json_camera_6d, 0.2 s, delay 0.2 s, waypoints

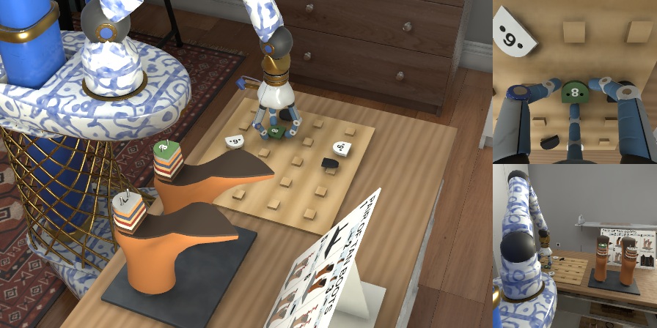R 73 -86 1714, 2 75 66, 80 -41 44, 50, tips 0 -33 146, 28 17 146, -29 16 147. Base. Camera 1100, -2 -75 -66
{"arm": {"position": [0.073, -0.086, 1.714], "rotation": [-0.601, -0.518, 0.609, 0.799, -0.409, 0.441], "gripper": 0.050, "thumb": [0.000, -0.033, 0.146], "index": [0.028, 0.017, 0.146], "middle": [-0.029, 0.016, 0.147]}, "base": [0.000, 0.000, 0.000]}

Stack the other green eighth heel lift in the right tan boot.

{"arm": {"position": [0.073, -0.085, 1.715], "rotation": [-0.602, -0.517, 0.609, 0.798, -0.411, 0.440], "gripper": 0.044, "thumb": [0.000, -0.028, 0.147], "index": [0.026, 0.015, 0.147], "middle": [-0.025, 0.015, 0.147]}, "base": [0.001, 0.000, 0.000]}
